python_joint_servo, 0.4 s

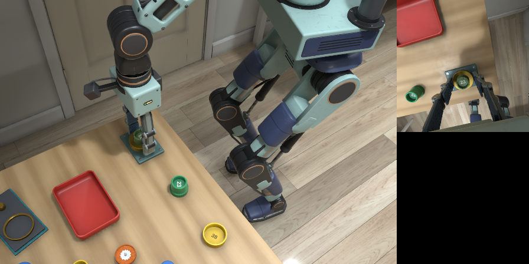R joints -53 51 -34 92 36 48 164, 501 263 32, 0 0 -100, 34 -94 0, 55. Torso joints 345. Base. Camera 553 811 722, -20 -60 -78, -96 26 5
arm.servo_j([-0.918, 0.886, -0.593, 1.611, 0.620, 0.845, 2.866])
arm.gripper.move(0.055)
torso.move(0.345)
base.move(0.000, 0.000, 0.000)

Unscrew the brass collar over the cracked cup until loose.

arm.servo_j([-0.918, 0.885, -0.593, 1.612, 0.621, 0.844, 2.865])
arm.gripper.move(0.045)
